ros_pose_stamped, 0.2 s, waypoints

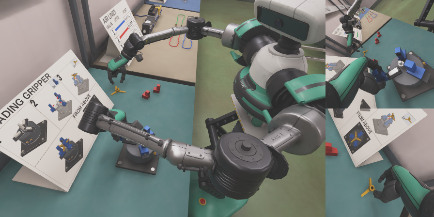R 638 -198 64, 1 1 -100, 92 39 1, 15, tips 15 26 125, 15 68 126, 6 43 74, -10 40 66, -22 39 60. L 564 157 104, 0 0 -100, 14 99 0, 20, tips 15 -28 124, 24 -64 126, 6 -64 125, -10 -43 56, -22 -42 51. Base. Camera 461 548 634, -7 -71 -70, -99 0 10
right_pose: {position: {x: 0.6377, y: -0.1979, z: 0.0642}, orientation: {x: 0.551, y: 0.835, z: 0.005, w: 0.003}}
right_gripper: {position: 0.0149}
right_thumb: {thumb_x: 0.0153, thumb_y: 0.0257, thumb_z: 0.1247}
right_index: {index_x: 0.0150, index_y: 0.0678, index_z: 0.1256}
right_middle: {middle_x: 0.0060, middle_y: 0.0433, middle_z: 0.0739}
right_ring: {ring_x: -0.0099, ring_y: 0.0402, ring_z: 0.0658}
right_little: {little_x: -0.0216, little_y: 0.0390, little_z: 0.0600}
left_pose: {position: {x: 0.5641, y: 0.1568, z: 0.1036}, orientation: {x: 0.073, y: 0.997, z: 0.001, w: 0.001}}
left_gripper: {position: 0.0203}
left_thumb: {thumb_x: 0.0152, thumb_y: -0.0284, thumb_z: 0.1238}
left_index: {index_x: 0.0235, index_y: -0.0636, index_z: 0.1256}
left_middle: {middle_x: 0.0060, middle_y: -0.0637, middle_z: 0.1249}
left_ring: {ring_x: -0.0100, ring_y: -0.0429, ring_z: 0.0557}
left_little: {little_x: -0.0218, little_y: -0.0416, little_z: 0.0510}
base: {forward: 0.0000, left: 0.0000, turn_left: 0.000}

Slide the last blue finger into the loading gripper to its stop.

right_pose: {position: {x: 0.6376, y: -0.1981, z: 0.0641}, orientation: {x: 0.551, y: 0.835, z: 0.006, w: 0.003}}
right_gripper: {position: 0.0144}
right_thumb: {thumb_x: 0.0152, thumb_y: 0.0258, thumb_z: 0.1247}
right_index: {index_x: 0.0156, index_y: 0.0677, index_z: 0.1257}
right_middle: {middle_x: 0.0062, middle_y: 0.0431, middle_z: 0.0747}
right_ring: {ring_x: -0.0099, ring_y: 0.0402, ring_z: 0.0656}
right_little: {little_x: -0.0213, little_y: 0.0387, little_z: 0.0596}
left_pose: {position: {x: 0.5593, y: 0.1577, z: 0.0994}, orientation: {x: 0.082, y: 0.997, z: 0.002, w: 0.001}}
left_gripper: {position: 0.0054}
left_thumb: {thumb_x: 0.0177, thumb_y: -0.0529, thumb_z: 0.1155}
left_index: {index_x: 0.0215, index_y: -0.0499, index_z: 0.1213}
left_middle: {middle_x: 0.0059, middle_y: -0.0523, middle_z: 0.1208}
left_ring: {ring_x: -0.0103, ring_y: -0.0424, ring_z: 0.0558}
left_little: {little_x: -0.0211, little_y: -0.0407, little_z: 0.0519}
